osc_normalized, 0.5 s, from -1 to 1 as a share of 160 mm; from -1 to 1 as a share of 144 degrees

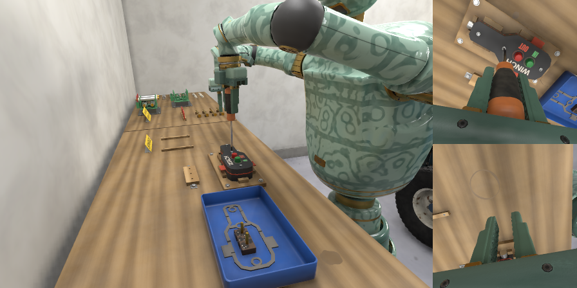R 395 -318 148, -1 0 -100, -100 -1 1, 18. L 430 -72 203, 0 1 -100, -31 95 1, 29. Base. Camera 619 662 375, -17 -92 -35, -98 20 -5

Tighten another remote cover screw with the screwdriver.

[0.000, 0.000, 0.000, 0.000, 0.000, 0.000, 0.67, 0.007, -0.016, 0.009, 0.000, -0.002, 0.429, 1.00, 0.000, 0.000, 0.000]
